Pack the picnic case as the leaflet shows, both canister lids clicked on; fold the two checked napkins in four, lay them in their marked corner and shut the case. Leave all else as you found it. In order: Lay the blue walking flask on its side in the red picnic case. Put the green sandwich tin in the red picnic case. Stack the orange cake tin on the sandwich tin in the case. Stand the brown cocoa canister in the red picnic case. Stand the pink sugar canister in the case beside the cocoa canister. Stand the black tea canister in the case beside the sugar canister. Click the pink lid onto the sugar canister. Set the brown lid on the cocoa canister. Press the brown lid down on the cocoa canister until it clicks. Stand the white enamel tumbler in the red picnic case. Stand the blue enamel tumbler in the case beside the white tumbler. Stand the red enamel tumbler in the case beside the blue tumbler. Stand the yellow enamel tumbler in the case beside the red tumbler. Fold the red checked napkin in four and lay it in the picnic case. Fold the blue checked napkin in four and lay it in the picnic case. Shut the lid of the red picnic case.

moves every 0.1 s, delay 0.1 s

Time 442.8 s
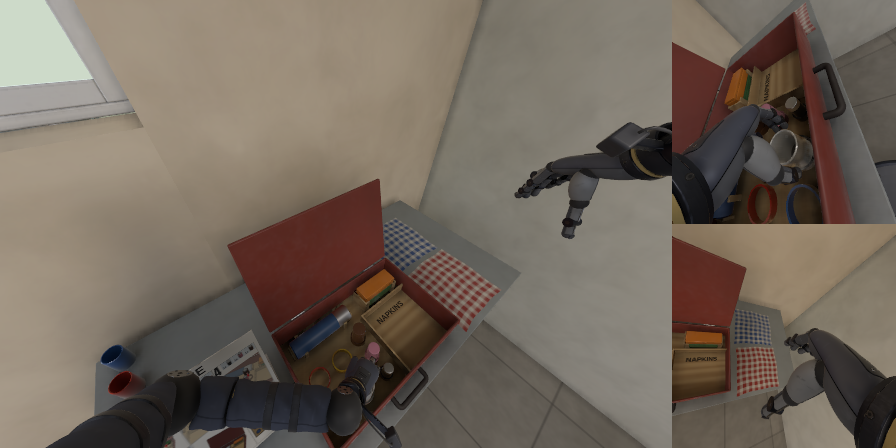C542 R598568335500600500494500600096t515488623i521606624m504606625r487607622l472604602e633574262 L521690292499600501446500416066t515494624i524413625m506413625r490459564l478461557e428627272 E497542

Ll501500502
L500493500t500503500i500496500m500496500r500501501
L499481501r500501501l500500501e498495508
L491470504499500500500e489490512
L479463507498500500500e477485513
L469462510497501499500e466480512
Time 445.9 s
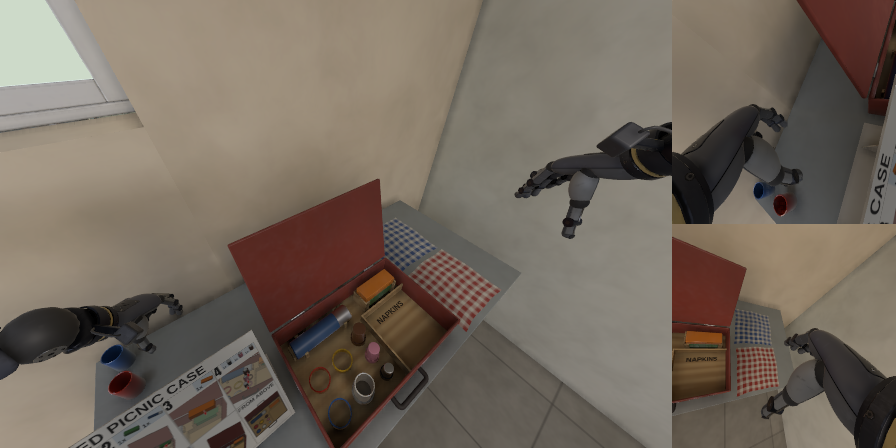C542 R598568335500600500494500600096t515488623i521606624m504606625r487607622l472604602e633574262 L395637307500600496503496400073t515497624i524409625m506409625r490460566l479461559e362551220 E497542

L468515500502481501500
L469515501502481501500
L470516500501481500500
L469517500501481500500
L468519500501481501500
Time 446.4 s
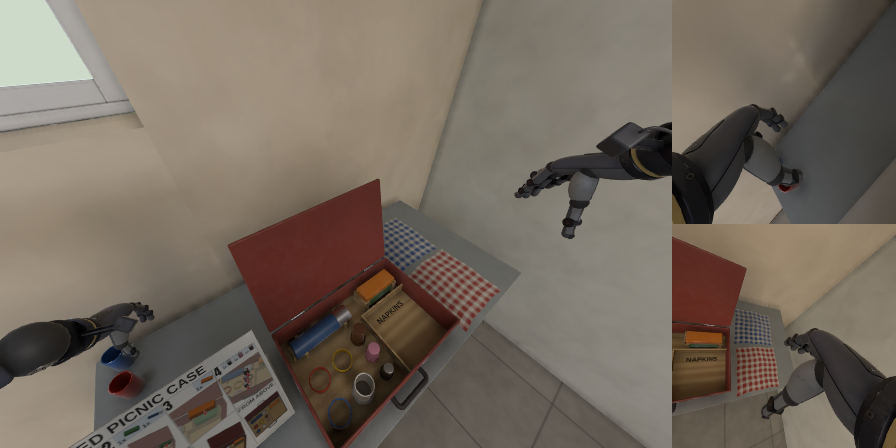C542 R598568335500600500494500600096t515488623i521606624m504606625r487607622l472604602e634574262 L378645307501600498538498407073t515497624i524409625m506409625r490460566l479461559e362554221 E497542

L467520501501481501500
L465522501500481500500
L463525501500481501500
L462528501501481501500
L460531502501482500500
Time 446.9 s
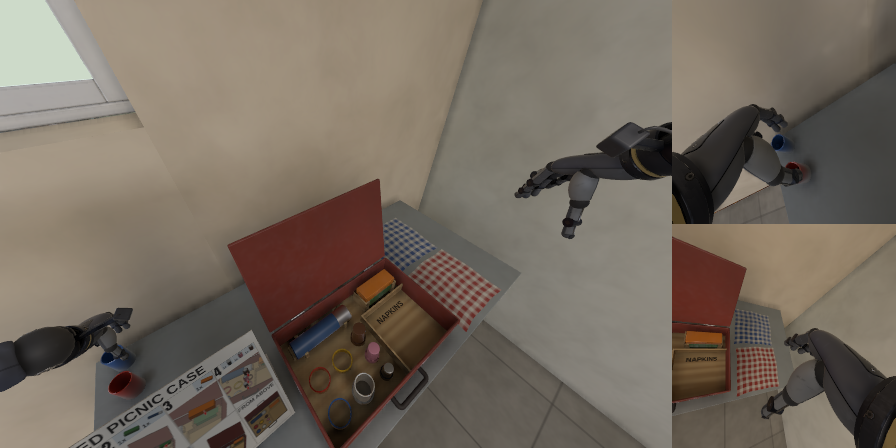C542 R598568335500600500494500600096t515488623i521606624m504606625r487607622l472604602e633574262 L359657307500600499568499427073t515497624i524409625m506409625r490460566l479461559e362559229 E497542

L459533502500483500500
L459534502500483501500
L460535504500485501500
L462538507500489501500
L470538507500493500500e510526531
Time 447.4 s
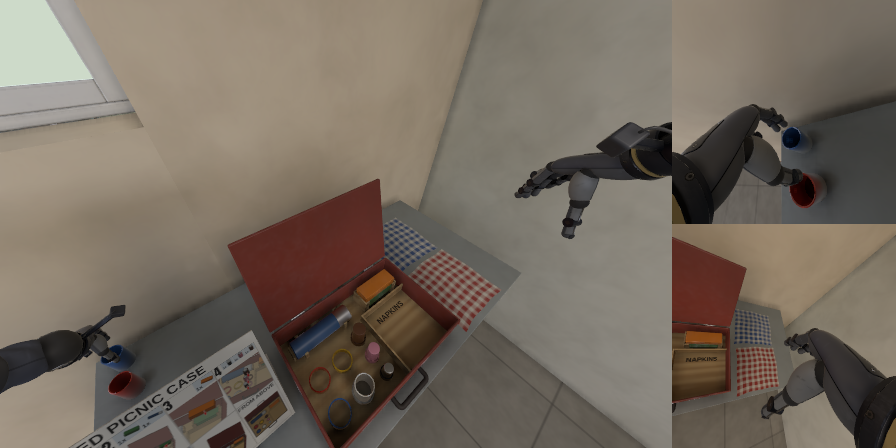C542 R598568335500600500494500600096t515488623i521606624m504606625r487607622l472604602e634574262 L337676309500600500587500450073t515497624i524409625m506409625r490460566l479461559e364571243 E497542

L480536506
L488529505
L496521501
L500511500
hold
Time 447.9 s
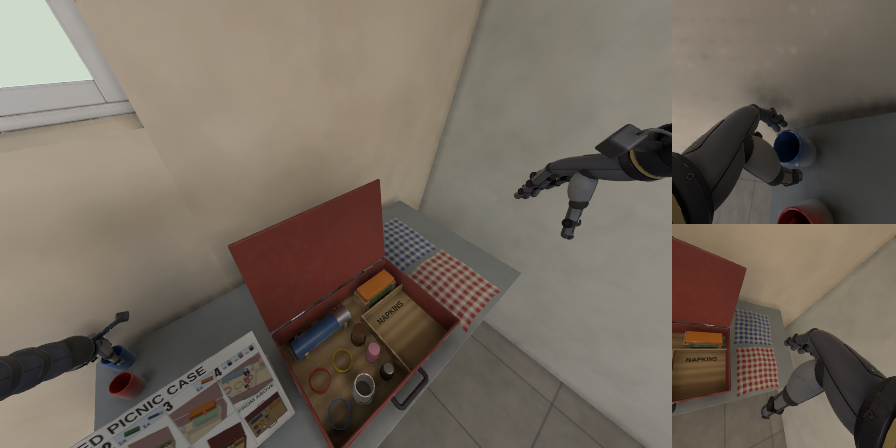C542 R598569334500600500494500600096t515488623i521606624m504606625r487607622l472604602e634574262 L329692311501600500589499454073t515497624i524409625m506409625r490460566l479461559e368581252 E497542

hold
L500500500
hold
Lt500494500i500505500m500505500
hold
Li500505500m500505500
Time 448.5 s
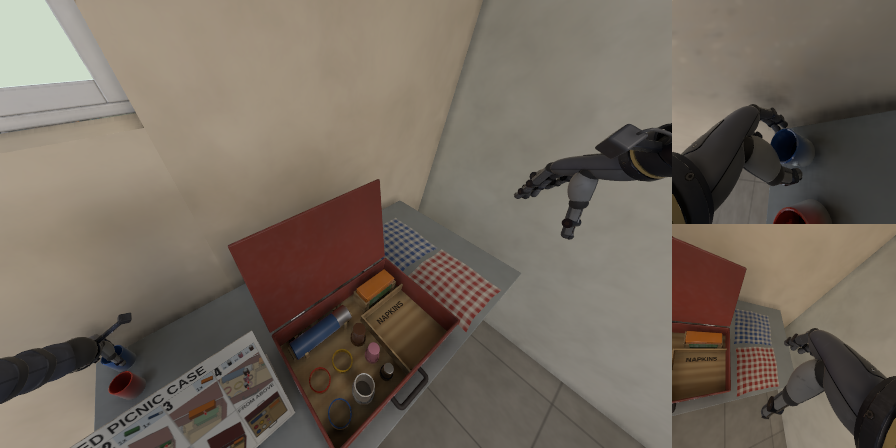C542 R598569335500600500494500600096t515488623i521606624m504606625r487607622l472604602e634574262 L329693311500600500589500454065t515493624i524413625m506413625r490460566l479461559e368582252 E497542

Lt500495500i500505500m500505500
Lt500496500i500505500m500505500
Lt500496500i500505500m500505500
Lt500496500i500505500m500505500
Lt500496500i500505500m500505500
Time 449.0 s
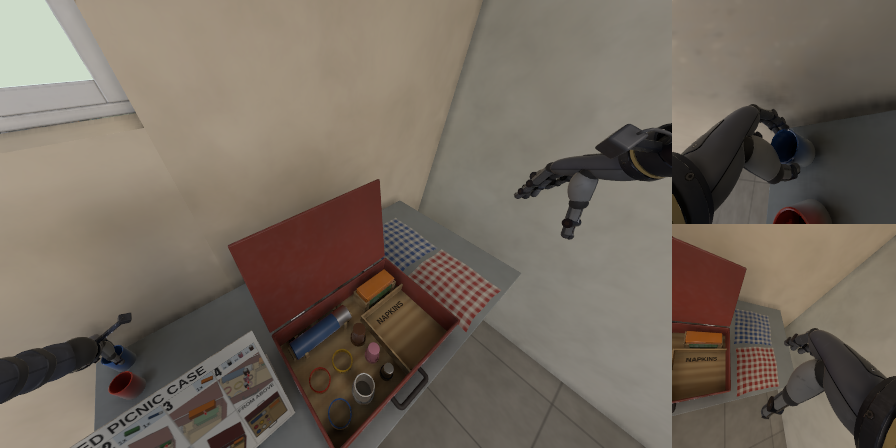C542 R598569335500600500494500600096t515488623i521606624m504606625r487607622l472604602e634574262 L329693311500600500589500454052t515487624i524420625m506420625r490460566l479461559e368582252 E497542

Lt500501500i500505500m500502500
Lt500496500i499501500
Lt501488499i499504500m500504499r500500498l500499498
Lt501480497i499507499m500508498r500500497l501500497
Lt501481497i499509499m500509498l501499497
Lt501480496i499511498m500511497r500500497l501499497
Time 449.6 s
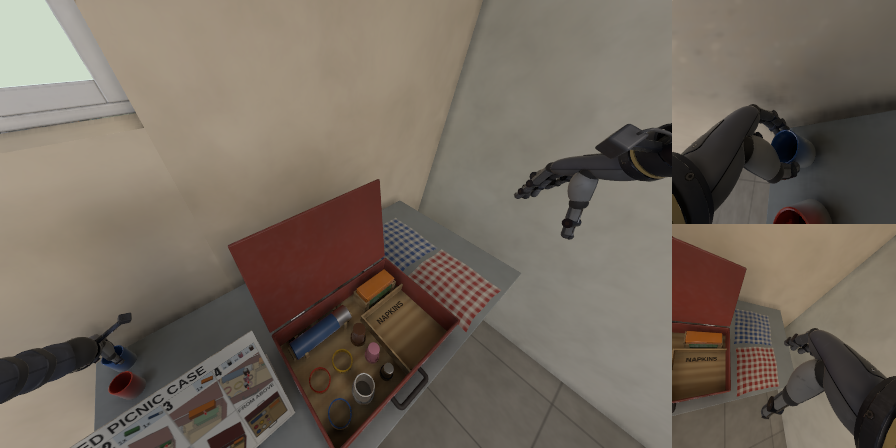C542 R598569335500600500494500600096t515488623i521606624m504606625r487607622l472604602e634574262 L329693311500600500589500454049t515485624i524422626m506421625r490460564l479461558e368582252 E497542

Lt501481497r500500497
Ll500500498
Lr500499497l500500498
L500492500
L501480500t501480497r500499497l500499498
L507466499500502500500
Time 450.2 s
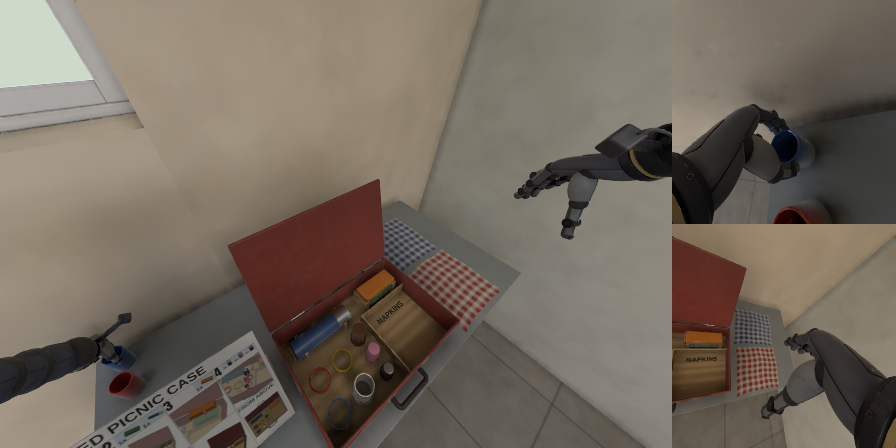C542 R598569335500600500494500600096t515488623i521606624m504606625r487607622l472604602e634574262 L329692311500600500589500454048t515485624i524423625m506422625r490459559l479460553e368581252 E497542

L517456498500506500500
L526451498500510500500r500499499l500499499
L532453498500513500500
L536456499500516500500
L539458499500517499500r500499499
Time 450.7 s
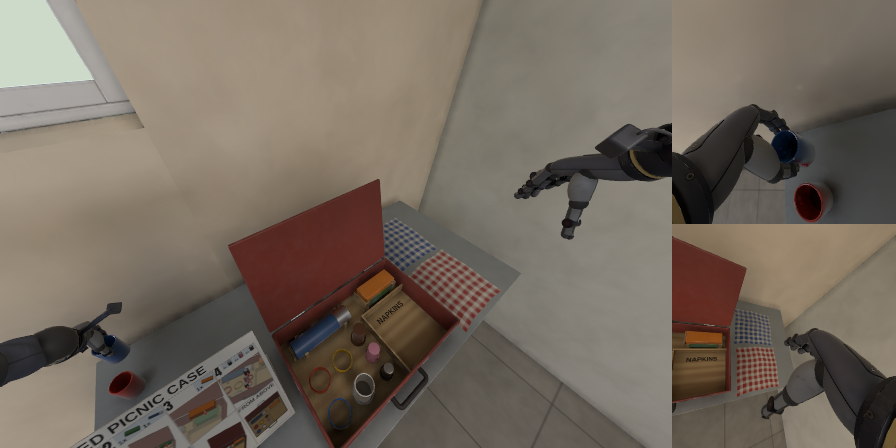C542 R598569335500600500494500600096t515488623i521606624m504606625r487607622l472604602e634574262 L339669311499600500582500442048t515485624i524423625m506422625r490458557l478458551e362566238 E497542

L539461500500518499500
L539465499500519499500
L538470499500520499500
L537474499500520499500e501492482
L536477499500520499500
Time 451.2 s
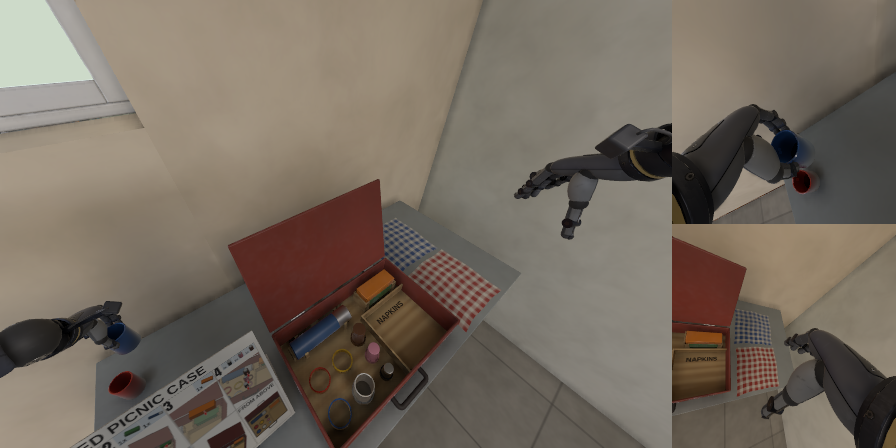C542 R598568335500600500494500600096t515488623i521606624m504606625r487607622l472604602e634574262 L361648310500600500555500416048t515485624i524423625m506422625r490457556l478458551e362555222 E497542

L534479499500520499500
L533481499500520499500
L534482499501520499500
L534482499500520499500
L534482499500520499500
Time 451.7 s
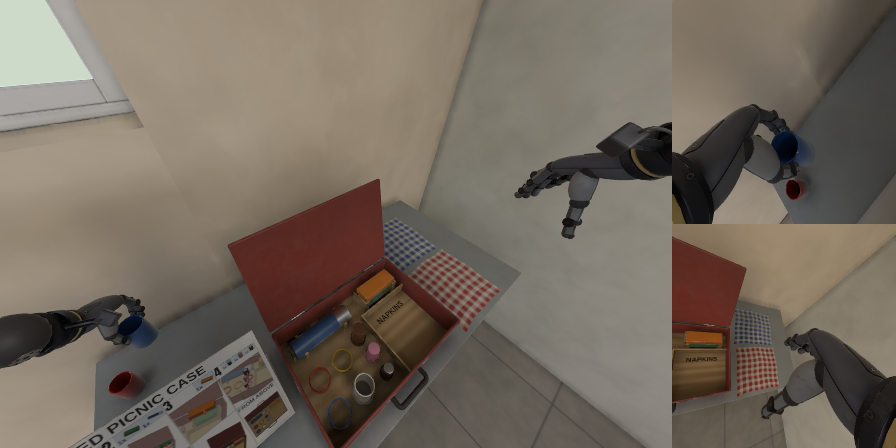C542 R598568335500600500494500600096t515488623i521606624m504606625r487607622l472604602e634574262 L378638310501600501524500403048t515485624i524423625m506422625r490457556l478458551e363551218 E497542

L533483499500519499500
L533483499500519499500
L535482500500520499500
L537482501501520499500
L541484502500520500500
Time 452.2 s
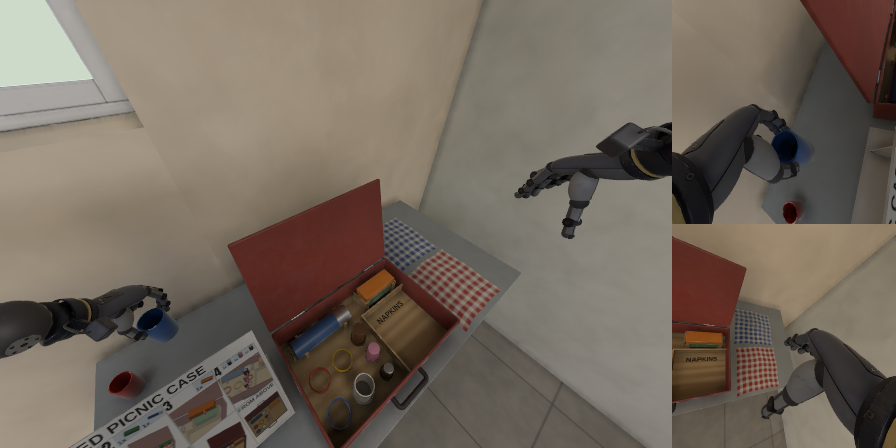C542 R598568335500600500494500600096t515488623i521606624m504606625r487607622l472604602e634574262 L399627309502600500483501401048t515485624i524423625m506422625r490457556l478458551e363549218 E497542

L546485504500520500500
L551486507500518500500
L554488509499516500500
L556491511499513500500
L556495513499510500500e505528554
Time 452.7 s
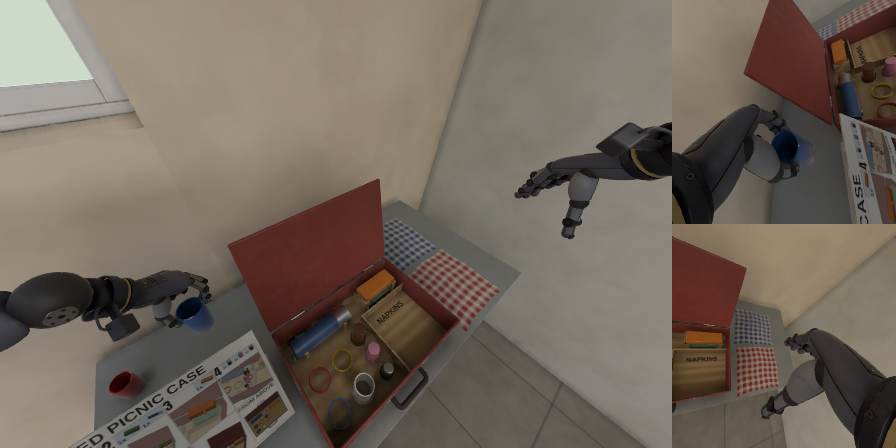C542 R598568335500600500494500600096t515488623i521606624m504606625r487607622l472604602e634574262 L422620312502600499454500411048t515485624i524423625m506422625r490457556l478458551e362557230 E497542

L555498514499508501500e510525559
L555498515499507501500
L555501513499506501500
L556506509500505501500
L554514501500504501500
